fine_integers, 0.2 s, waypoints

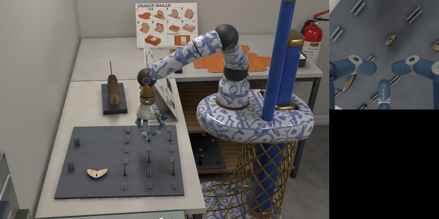R 467 253 116, 0 12 -99, 98 21 2, 23, tips 0 -20 132, 17 10 132, -17 10 132. Base. Camera 518 1509 1030, -8 -84 -53, -100 9 1
46689,25300,11622,-19176,-23840,-1451,2341,0,-1997,13232,1709,989,13247,-1670,987,13243,0,0,0

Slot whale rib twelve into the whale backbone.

43592,29500,11000,-20790,-22341,-1536,2358,0,-2000,13234,1722,991,13240,-1677,997,13237,1,-5,0
